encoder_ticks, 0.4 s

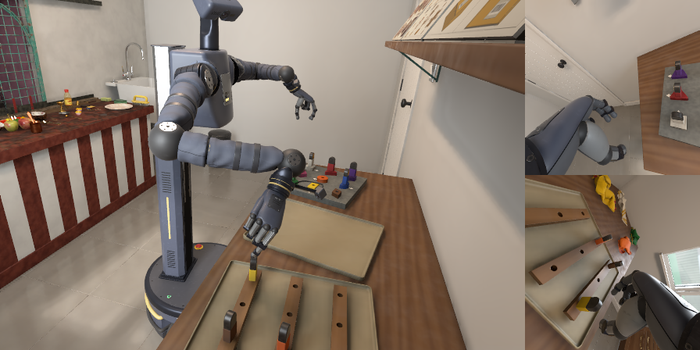R joints 15 72 -24 95 36 -110 84, 359 -600 120, -43 -4 -90, 9 -100 0, 32, tips 15 14 124, 15 79 125, 6 43 75, -10 40 66, -21 39 60. L joints 52 82 -52 140 51 -87 78, 418 329 242, 0 0 -100, -92 -38 0, 51, tips 15 -13 124, 24 -79 125, 6 -80 125, -10 -40 66, -21 -39 60. Torso joints 703. Base. Camera 464 -1286 597, -13 91 -39, 98 17 5
2217,2868,1778,3134,2455,799,3003,32,15,14,124,15,79,125,6,43,75,-10,40,66,-21,39,60,2645,2979,1458,3640,2630,1060,2939,51,15,-13,124,24,-79,125,6,-80,125,-10,-40,66,-21,-39,60,703,0,0,2048

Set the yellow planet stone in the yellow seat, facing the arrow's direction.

2223,2864,1769,3113,2453,806,3005,32,15,14,124,15,79,125,6,43,74,-10,41,65,-21,39,60,2646,2977,1459,3639,2631,1057,2938,52,15,-14,124,24,-80,125,6,-80,125,-10,-40,65,-21,-39,60,702,0,0,2048
